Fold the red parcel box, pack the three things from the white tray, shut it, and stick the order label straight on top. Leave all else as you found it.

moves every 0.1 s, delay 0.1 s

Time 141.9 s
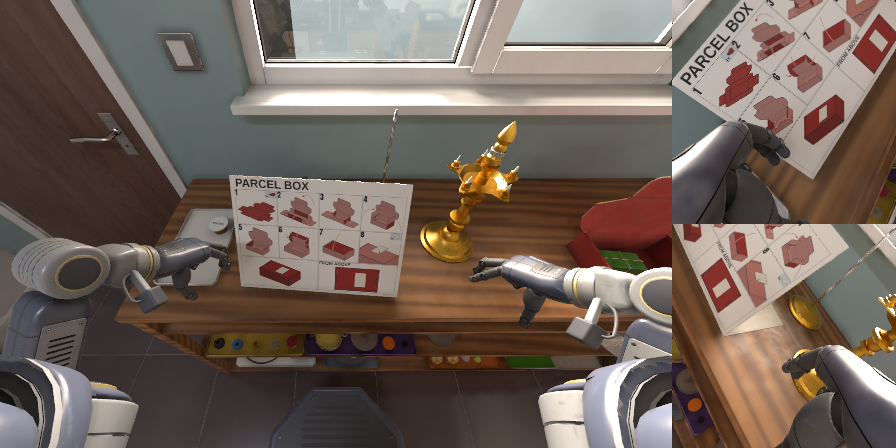C550 R581622299500600500451500587096t515490624i523603625m507604625r490540566l479539560e588626227 L431622312500600500449500414067t515494625i524412626m507412626r490460566l479461560e397618233 E500550

B500511501
B500506500
hold
hold
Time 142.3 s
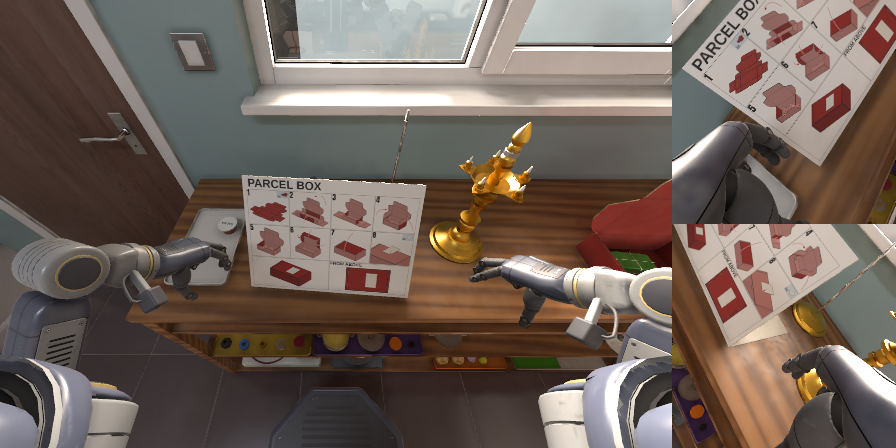C550 R581622299500600500451500587096t515490624i523603625m507604625r490540566l479539560e588626227 L431623312500600500449500414067t515494625i524412626m507412626r490460566l479461560e397618233 E500550

hold
hold
hold
L487505511500501500500t500504500i500495500m500495500
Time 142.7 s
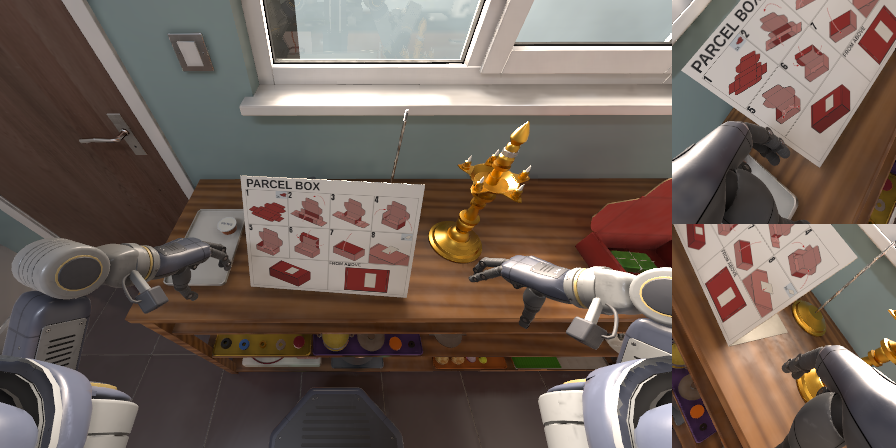C550 R581622299500600500451500587096t515490624i523603625m507604625r490540566l479539560e587626227 L431622312500600500449500414067t515494625i524412626m507412626r490460566l479461560e396618233 E500550

L476510525t500510500i500490500m500490500
L478510538
L485507547500501500500
L488505551e485484538
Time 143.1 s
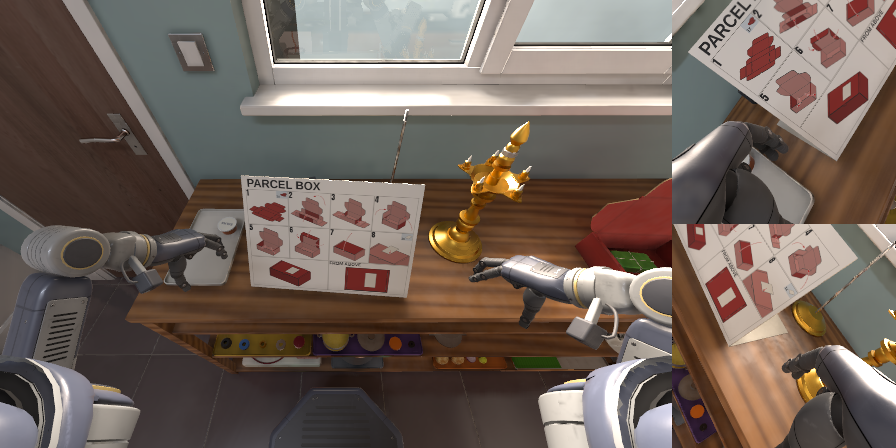C550 R581622300500600500451500587096t515490624i523603625m507604625r490540566l479539560e587626227 L424626322500600500448500415085t515503625i524403626m507404626r490460566l479461560e393616239 E500550

L488504552e488483538
L489504551e492483539
L489504551502501500500e496484539
L488504552e500483540
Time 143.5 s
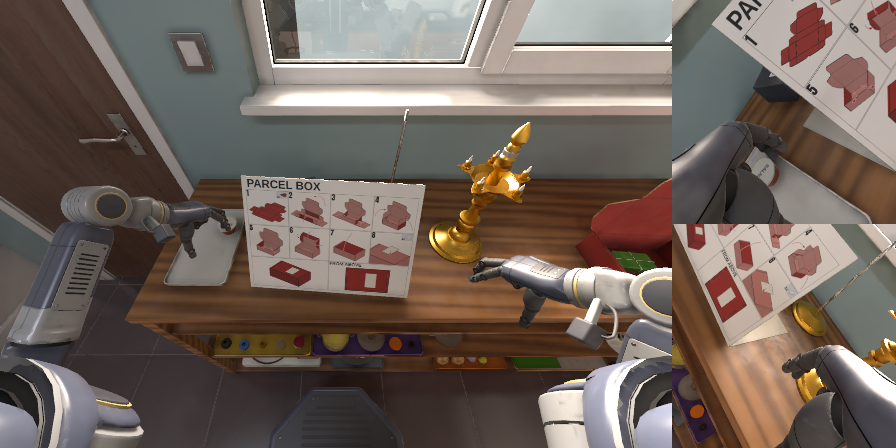C550 R581622299500600500451500587096t515490624i523603625m507604625r490540566l479539560e587626226 L419628348500600499447499415087t515505625i524403626m507402626r490460566l479461560e387606261 E500550

L489504552e504482541
L489504552501500501500e507480542
L490504548
L494502528
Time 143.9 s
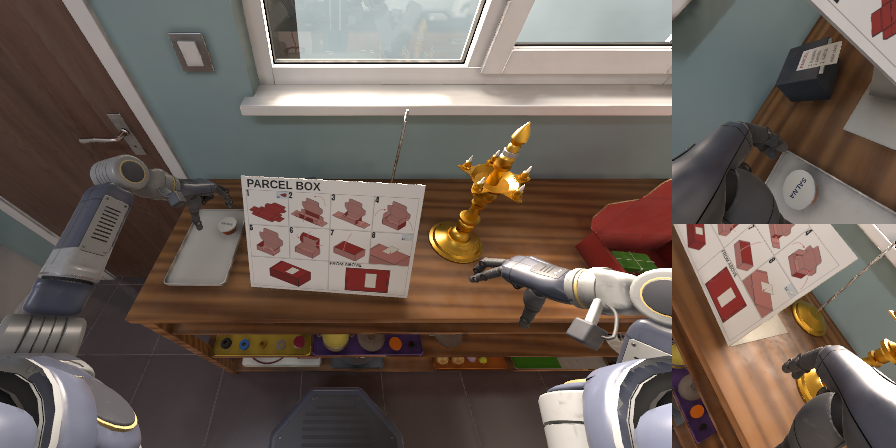C550 R581622299500600500451500587096t515490624i523603625m507604625r490540566l479539560e587626226 L414631369500600499446499416087t515505625i524403626m507402626r490460566l479461560e389599275 E500550

L498499508
hold
hold
L500516499t500496500i500504500m500503500
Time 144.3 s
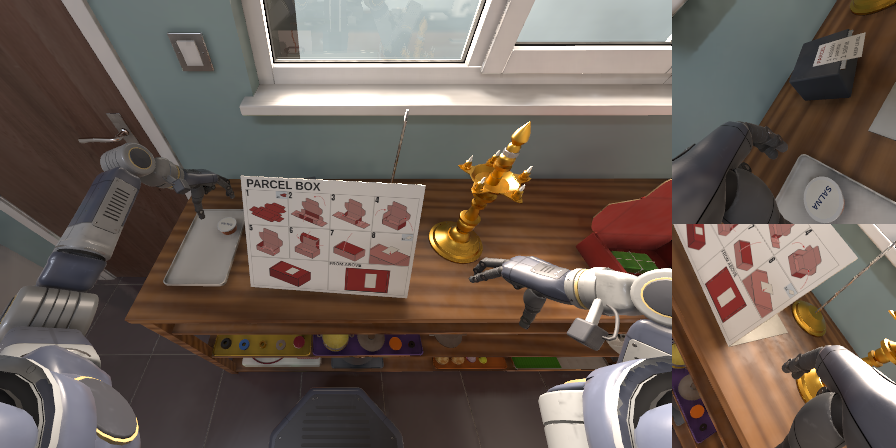C550 R581622299500600500451500587096t515490624i523603625m507604625r490540566l479539560e587626226 L413631376500600500446500416087t515505625i524403626m507402626r490460566l479461560e391596281 E500550

L500531499m500504500
L501536499t500496500i500504500m500504500
L501535499t500496500i500504500m500504500
L500535499t500496500i500504500m500504500e507511498
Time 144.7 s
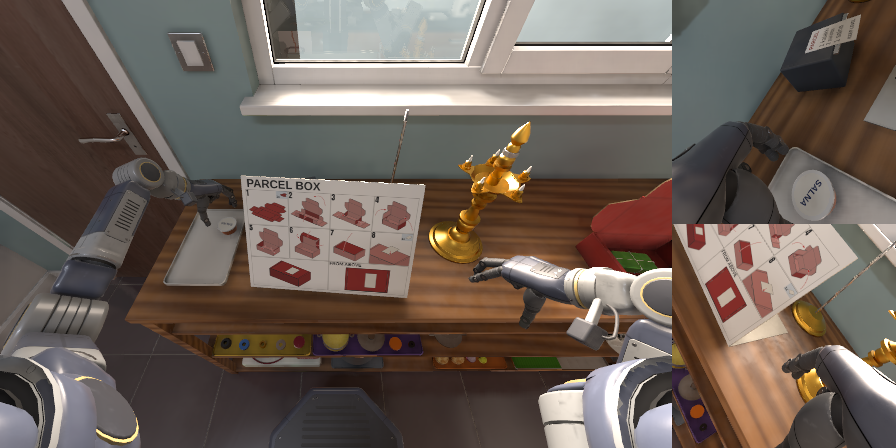C550 R581622299500600500451500587096t515490624i523603625m507604625r490540566l479539560e587626226 L413644376500600500446500416078t515500625i524407626m507407626r490460566l479461560e395603279 E500550

L500532499t500496500i500504500m500505500e506508499
L500519499t500496500i500504500m500505500
Lt500496500i500504500m500505500
Lt500496500i500504500m500505500
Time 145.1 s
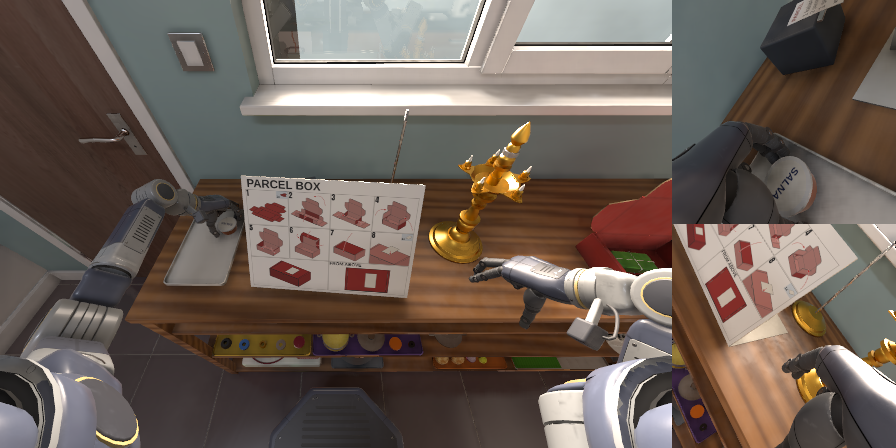C550 R581622299500600500451500587096t515490624i523603625m507604625r490540566l479539560e587626226 L413655376500600500446500416069t515495625i524412626m507412626r490460566l479461560e396605279 E500550

Lt500496500i500504500m500505500
Lt500496500i500505500m500505500
Lt500496500i500505500m500505500
Lt500496500i500505500m500506500
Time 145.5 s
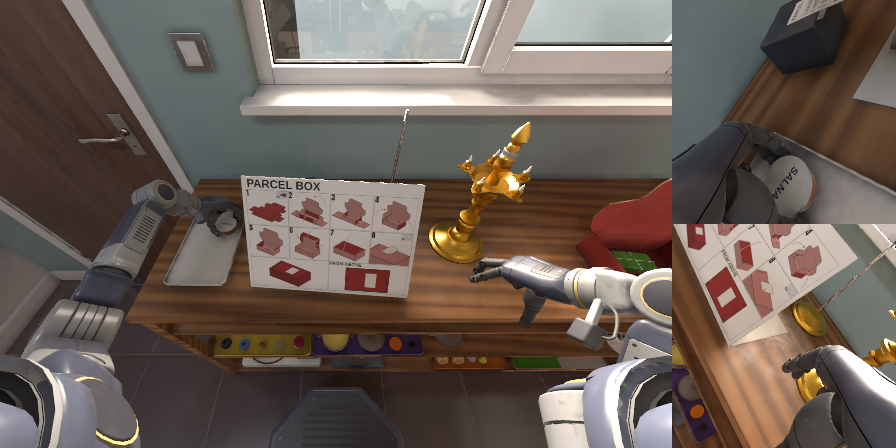C550 R581622299500600500451500587096t515490624i523603625m507604625r490540566l479539560e587626226 L413655376500600500446500416058t515491625i524418626m507418626r490460566l479461560e396605279 E500550

Lt500496500i500505500m500506500
Lt500496500i500505500m500506500
Lt500501500i500502500m500501500
Lt500495500i500502500m500502499r500500499
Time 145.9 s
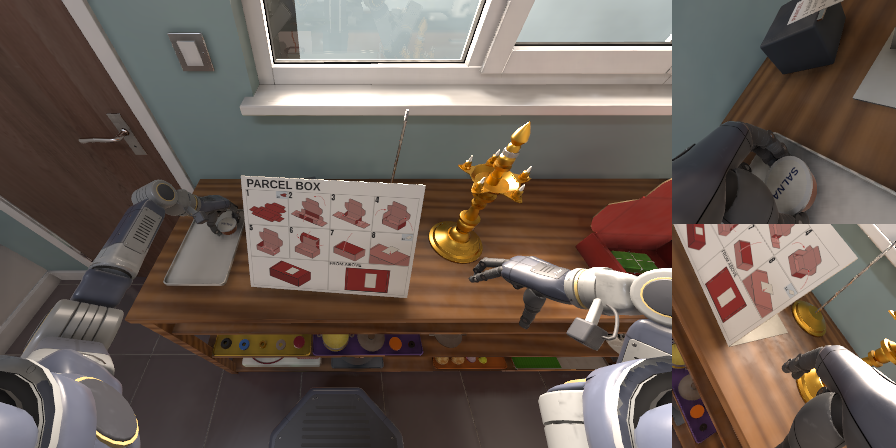C550 R581622299500600500451500587096t515490624i523603625m507604625r490540566l479539560e587626226 L413655376500600500446500416049t515488625i524423626m507425626r490460566l479461560e396605279 E500550

Lt500488499i499504499m500505498r500500497l500500498
Lt501483498i499506499m499507498l501500497
Lt501485498i499507499r500500497
Lt501485498i499509499m500509498r500500497l501499497
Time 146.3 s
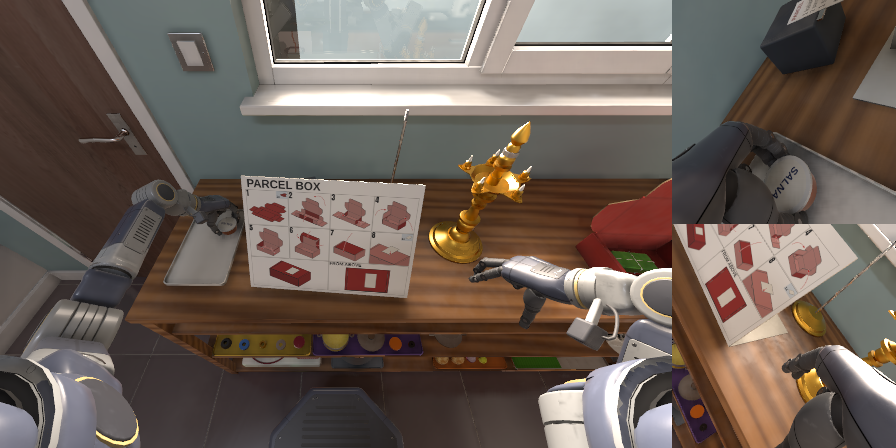C550 R581622299500600500451500587096t515490624i523603625m507604625r490540566l479539560e587626226 L413655376500600500446500416046t515485624i524423625m506425625r490460563l479461557e396605279 E500550

L501499500r500500497
Lr500500497l500500498
Lr500500497l500500498
hold
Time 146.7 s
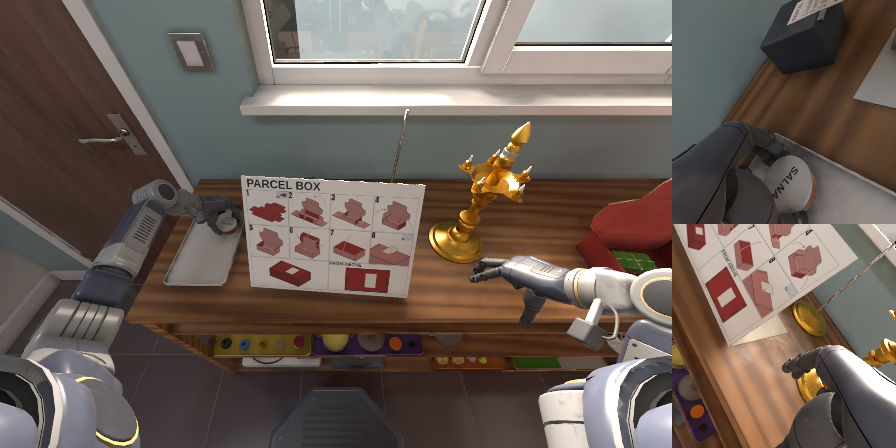C550 R581622299500600500451500587096t515490624i523603625m507604625r490540566l479539560e587626226 L413655376500600500446500416046t515485624i524424626m506426626r491460559l479460554e396605279 E500550

Lr500499498l500499498
L500487499
L500465499
L501451495r499499499l500499499
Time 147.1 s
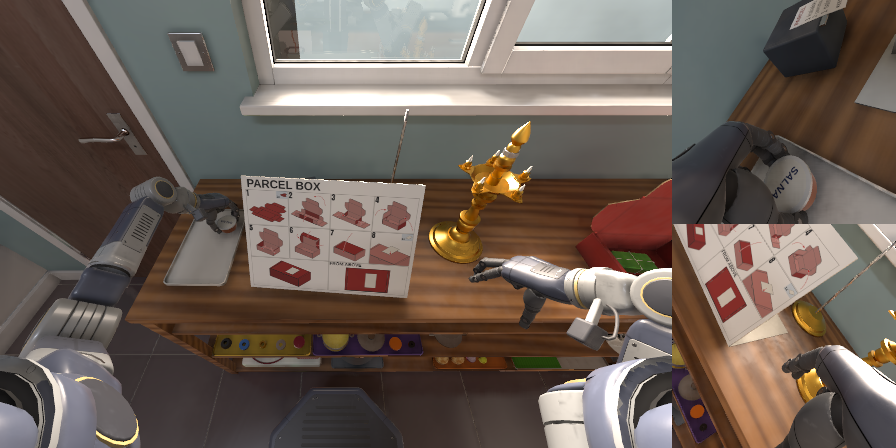C550 R581622299500600500451500587096t515490624i523603625m507604625r490540566l479539560e587626226 L413651376500600500446500416046t515485624i524424626m506426626r491459558l479460552e396605279 E500550

L502449489500501500500e486484497
L504457478500502500500e486490489
L506471464500504500500r500499499e487501478
L508483454500505499500e490510469
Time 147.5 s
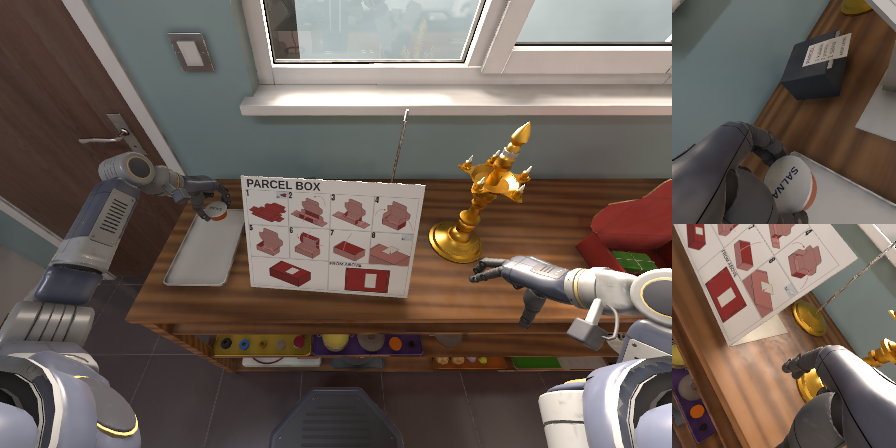C550 R581622299500600500451500587096t515490624i523603625m507604625r490540566l479539560e587626226 L414631369499600501444500417046t515485624i524424626m506426626r490458557l478459551e390599276 E500550

L510490450499504499500e494514465
L510493448499505500500e497514464
L510495448499505500500e500515464
L510496448499505499500e502514464
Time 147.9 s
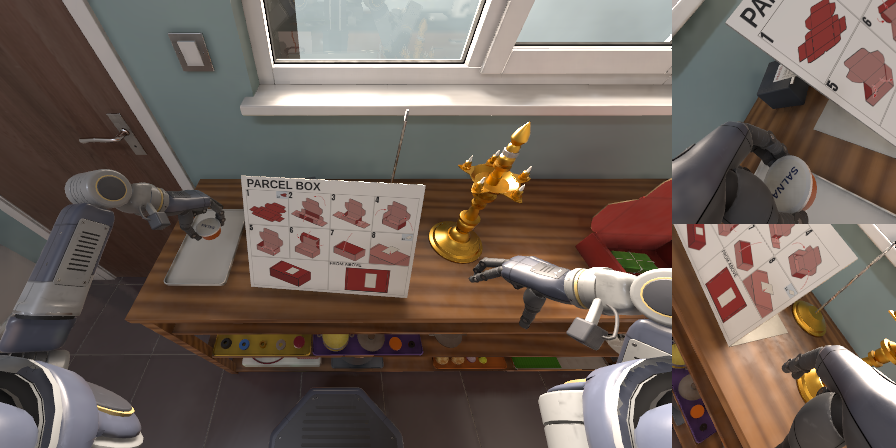C550 R581622299500600500451500587096t515490624i523603625m507604625r490540566l479539560e587626226 L418627348499600501439500421046t515485624i524424626m506426626r490458556l478459551e387605261 E500550

L510495448499505499500
L510495448499505499500
L510495449499505500500
L510495449499506500500e511510465
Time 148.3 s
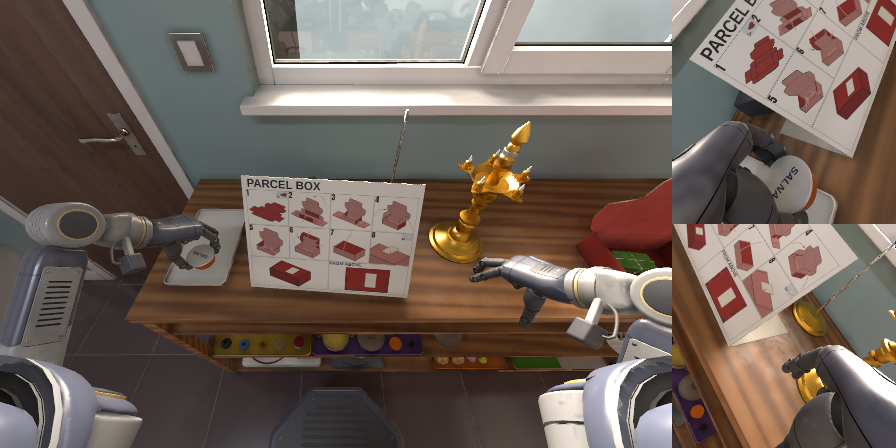C550 R581622299500600500451500587096t515490624i523603625m507604625r490540566l479539560e587626227 L422624322500600501433500426046t515485624i524424626m506426626r490458556l478459551e391613241 E500550

L510494448499506499500e514509464
L508495460499504499500e513508473
L504498481
hold
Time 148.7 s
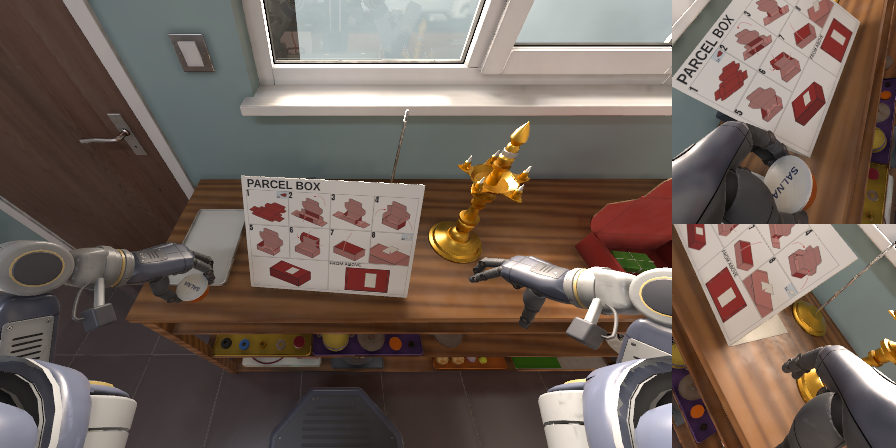C550 R581622300500600500451500587096t515490624i523603625m507604625r490540566l479539560e587626227 L425622307500600501429500430046t515485624i524424626m506426626r490458556l478459551e395617230 E500550

hold
hold
hold
hold
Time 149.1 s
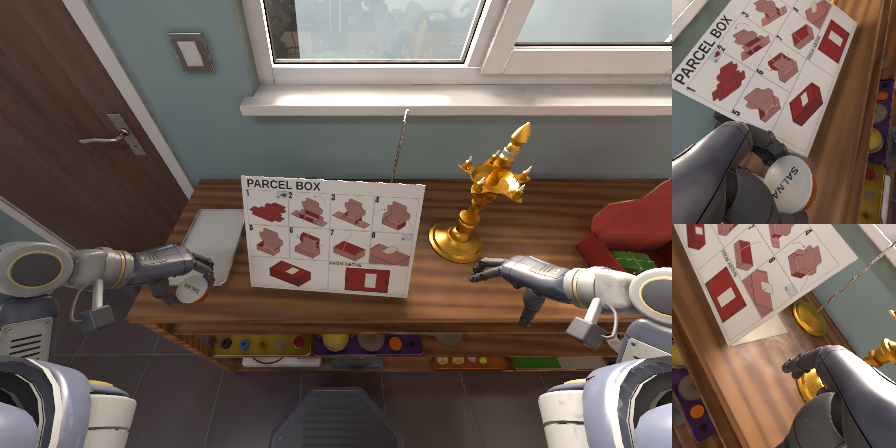C550 R581622299500600500451500587096t515490624i523603625m507604625r490540566l479539560e587626227 L425623306500600500429500430046t515485624i524424626m506426626r490458556l478459551e395616229 E500550

L500500498
hold
hold
hold
B500499500
